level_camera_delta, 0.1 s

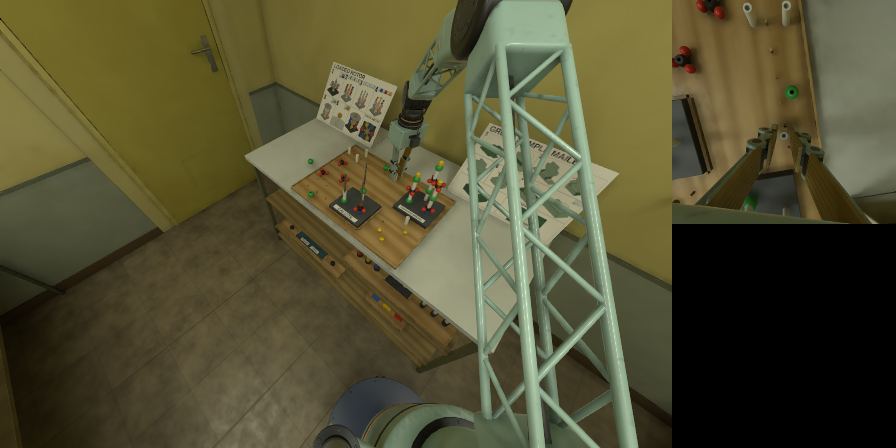R 273 729 832, 0 100 0, 89 0 46, 26. Base. Camera 784, 0 80 60, 100 0 0

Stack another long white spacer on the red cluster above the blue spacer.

R500500500500500500484 B500500500
